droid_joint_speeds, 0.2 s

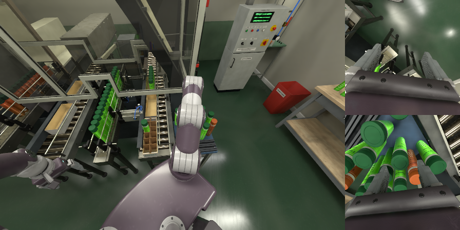R joints 54 48 27 72 -1 29 16, 341 -574 280, 3 -6 -100, 93 37 1, 66. L joints 4 16 17 110 0 37 -4, 411 212 442, 0 0 -100, 0 100 0, 94. Torso joints 975. Base. Head -45 52. Camera -5 -56 1039, 44 -43 -79, -71 -71 0

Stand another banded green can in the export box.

[0.08, 0.05, -0.02, -0.05, 0.08, 0.01, -0.11, 0.30, 0.00, 0.00, 0.00, 0.00, 0.00, 0.00, 0.00, 0.00, 0.000, 0.000, 0.000, 0.00, 0.00, 0.00]
